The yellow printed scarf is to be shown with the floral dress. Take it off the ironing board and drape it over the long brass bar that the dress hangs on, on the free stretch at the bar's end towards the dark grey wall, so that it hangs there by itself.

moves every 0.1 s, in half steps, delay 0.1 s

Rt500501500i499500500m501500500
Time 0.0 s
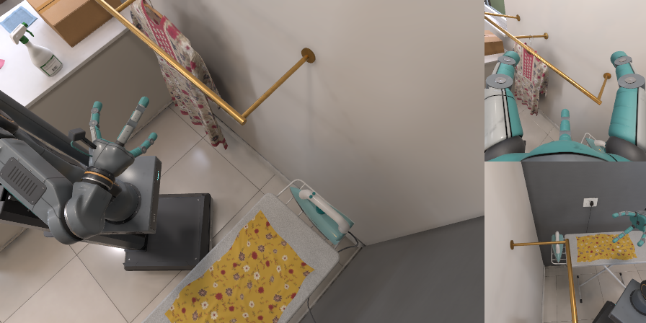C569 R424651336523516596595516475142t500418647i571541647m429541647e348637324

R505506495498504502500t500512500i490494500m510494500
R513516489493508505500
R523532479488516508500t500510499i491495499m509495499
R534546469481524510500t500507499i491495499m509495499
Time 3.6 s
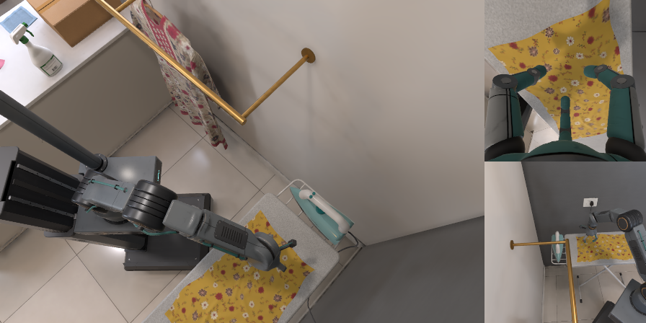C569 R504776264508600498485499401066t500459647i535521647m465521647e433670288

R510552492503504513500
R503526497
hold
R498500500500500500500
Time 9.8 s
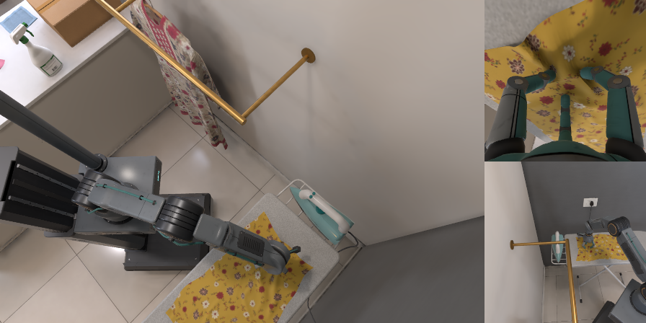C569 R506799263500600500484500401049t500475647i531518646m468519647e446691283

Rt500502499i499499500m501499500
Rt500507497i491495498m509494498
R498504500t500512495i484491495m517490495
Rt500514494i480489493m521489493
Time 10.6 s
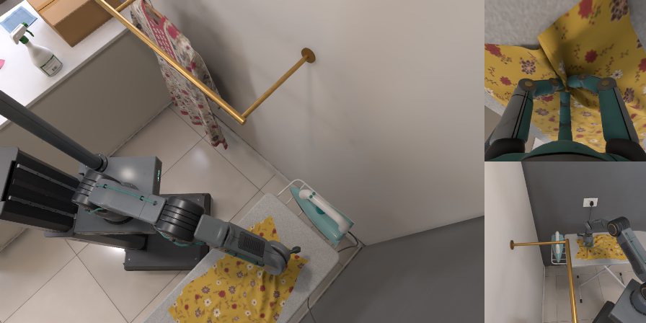C569 R506800262500600500484500401004t500494640i510506640m489506640e446691283

Rt500506499i495497499
Rt500506498i494496498m506496498
R498484502498502498500t500508497i493495497m507496497
R495466503496502491500i492495496
R492436506494504482500t500509496i492494496m508495496
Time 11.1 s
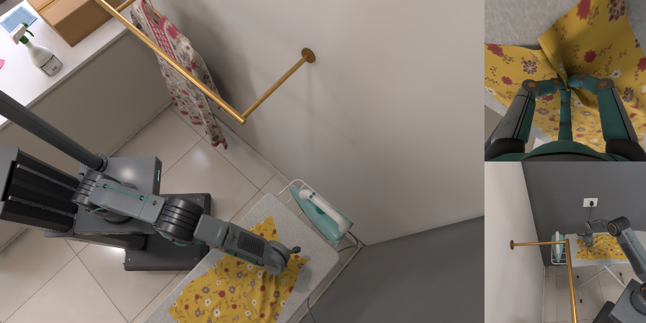C569 R506799262501600500483500401003t500495643i510507642m490507642e446691283

R490410510491504475500m508494496
R485384513489504469500t500509496i491494495
R480368518487504466500t500510495i491493494m509494495
R476360523486504464500i490493494m509493495
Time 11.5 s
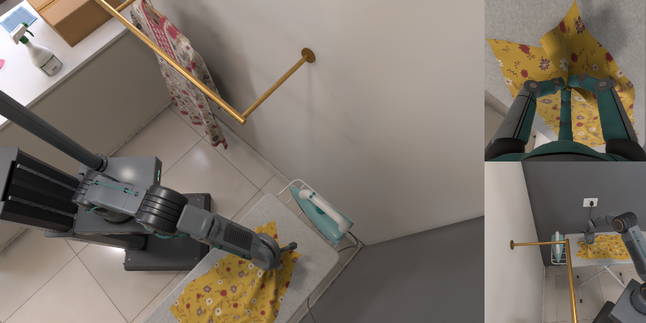C569 R505785264515599494481497402003t500496643i510507643m490507642e438677287

R472358526487504466500t500510495
R468360532489504467500
R465360535489502469500i490492494m510493494
R462364541490502473500t500511494m510492494
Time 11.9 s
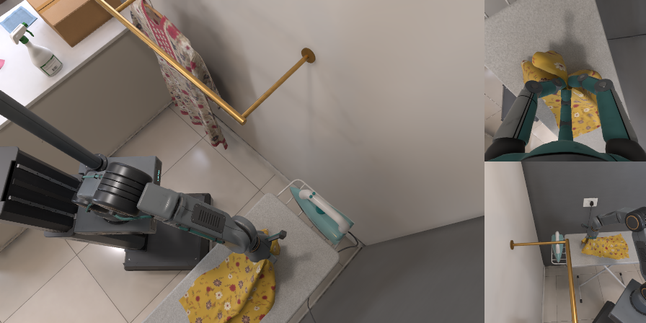C569 R501761268534593486478494403003t500496644i509508643m490508643e422658294

R457366546489500475500i489492493
R452370549493498478500
R449374554492496480500i489491493m511492493
R446378560494496482500
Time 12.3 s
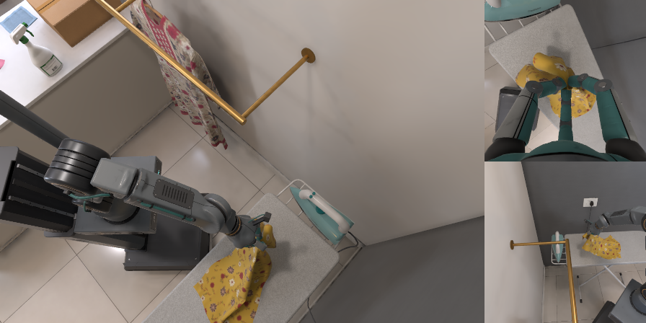C569 R494739276547586481477491403003t500496644i509508643m490508643e403644303

R442382565495494487500
R440384566496492489500
R437388570496488491500
R435390571498486491500
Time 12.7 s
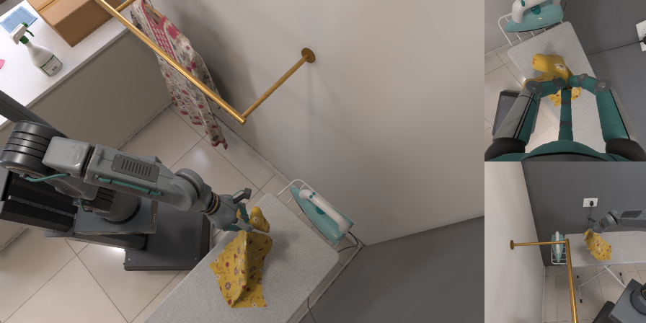C569 R485719286555581480480490403003t500496644i509508643m490508643e382637310

R432394573497484493500
R432394575499484494500
R431396577499482496500
R431398577501480496500
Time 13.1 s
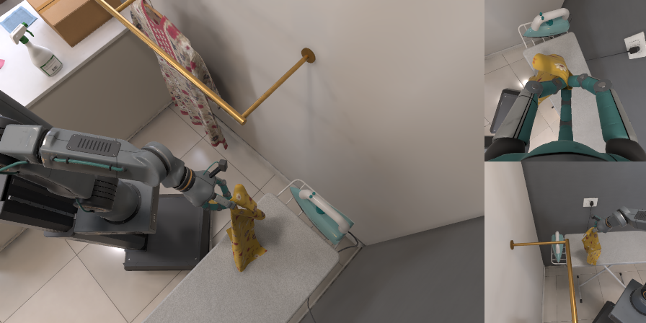C569 R474701299560578484488489401003t500496644i509508643m490508643e362635313

R429400578500478498500
R429402578500478498500
R429402580500478498500
R429402580500476500500
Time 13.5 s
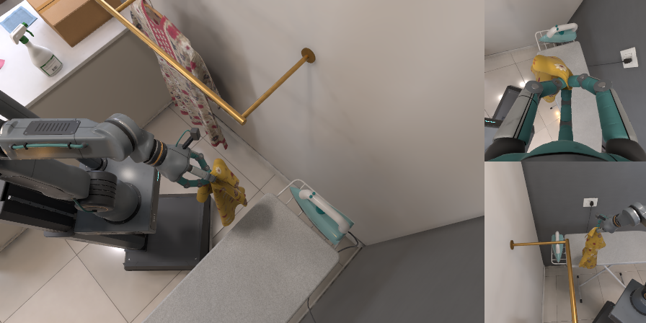C569 R462685312563577491499489401003t500496644i509508643m490508643e346636312

R428404582500476500500
R431408579502476500500
R436416574502478500500
R447428562502480502500
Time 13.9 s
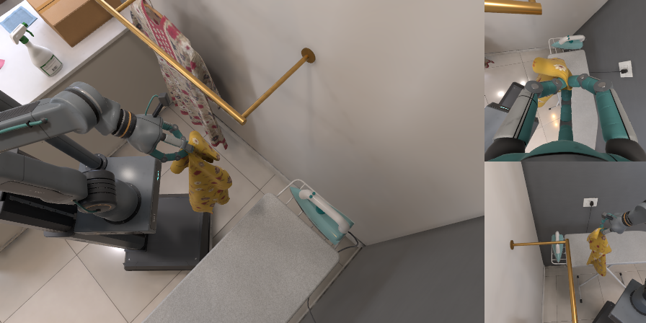C569 R450669326565576499512489401003t500496644i509508643m491508643e337639307

R458444550500484502500
R474464533500488502500
R488480518
hold
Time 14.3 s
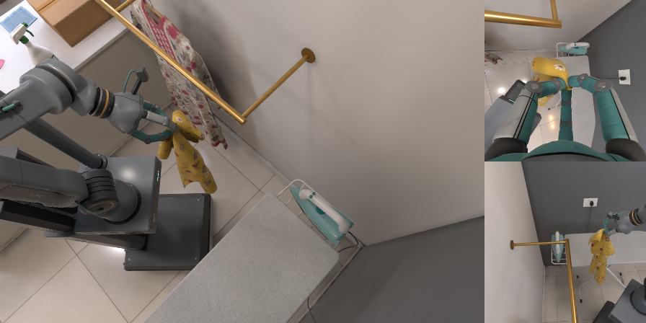C569 R443660334564577505521489403003t500496644i509508643m491508643e336639302

hold
hold
hold
hold
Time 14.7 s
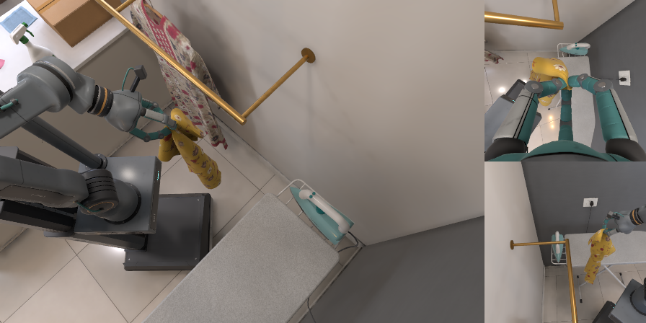C569 R443660335564577505521489403003t500496644i509508643m491508643e336639302

hold
R504502499
hold
hold
